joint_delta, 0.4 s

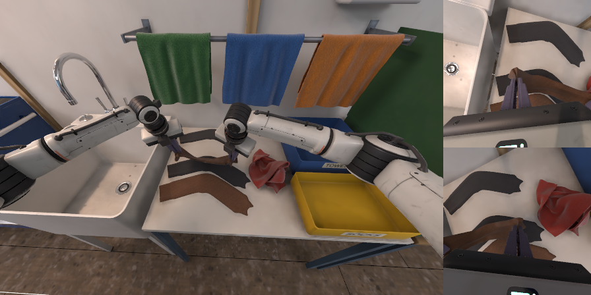R joints 74 17 -81 87 57 -87 102, 555 -45 901, 33 -1 -95, -54 -83 -17, 4. L joints 69 38 -72 87 63 -78 64, 595 192 900, 32 -8 -95, 27 -95 17, 6. Torso joints 389. Base. Head 0 45. Camera 151 0 1360, 71 0 -71, 0 -100 0

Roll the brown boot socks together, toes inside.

R491518485593494472572501 L475550502610488485558501 B500500500 E501500
